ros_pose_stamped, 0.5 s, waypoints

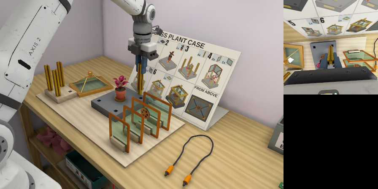R 692 48 173, 1 0 -100, -16 -99 -1, 17. Camera -45 -438 563, 73 47 -50, 56 -83 4
pose: {position: {x: 0.6925, y: 0.0479, z: 0.1727}, orientation: {x: -0.997, y: 0.078, z: -0.005, w: 0.003}}
gripper: {position: 0.0170}

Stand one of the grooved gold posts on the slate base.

pose: {position: {x: 0.6903, y: 0.0406, z: 0.1649}, orientation: {x: -0.997, y: 0.078, z: -0.004, w: 0.001}}
gripper: {position: 0.0003}
